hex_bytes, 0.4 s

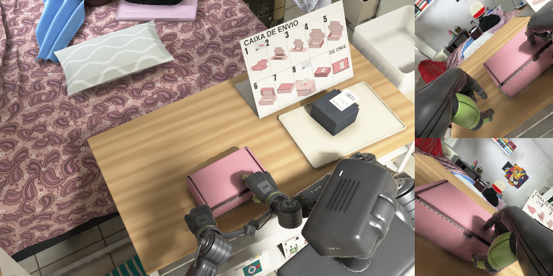R 63 1286 717, -21 89 40, -45 -45 77, 30, tips 15 17 125, 15 81 125, 7 43 74, -9 40 66, -21 39 60. L -72 1244 582, -7 97 23, 33 24 -91, 10, tips 16 -29 124, 15 -65 125, 6 -44 74, -10 -40 66, -21 -39 59. Base. Camera 1347, -4 81 58, 100 5 0

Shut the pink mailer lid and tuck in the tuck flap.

800800800800800800C3C80184D80080882D801800800800800800800800800800800800800800800800E40800800800800800800800800800800800800800800800800800800
